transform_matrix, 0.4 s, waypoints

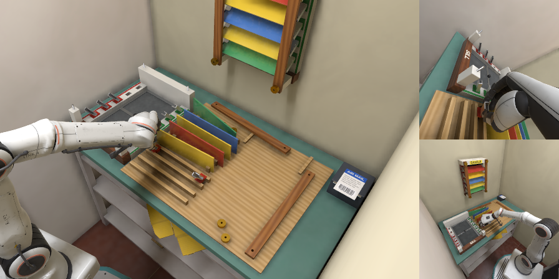R 600 -67 79, 32 -11 -94, 62 77 13, 10, tips 20 52 175, 33 87 178, 9 80 175, -14 57 86, -30 58 77. Base. Camera -129 -638 1034, 64 28 -72, 42 -91 2
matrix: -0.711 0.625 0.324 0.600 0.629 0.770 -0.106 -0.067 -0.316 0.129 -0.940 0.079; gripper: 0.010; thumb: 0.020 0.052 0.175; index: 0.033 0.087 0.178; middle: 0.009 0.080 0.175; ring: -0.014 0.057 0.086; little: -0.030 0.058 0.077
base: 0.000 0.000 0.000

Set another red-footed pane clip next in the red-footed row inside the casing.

matrix: -0.711 0.625 0.324 0.600 0.629 0.770 -0.106 -0.067 -0.316 0.128 -0.940 0.108; gripper: 0.000; thumb: 0.023 0.061 0.173; index: 0.033 0.078 0.175; middle: 0.009 0.079 0.175; ring: -0.014 0.059 0.081; little: -0.030 0.059 0.073
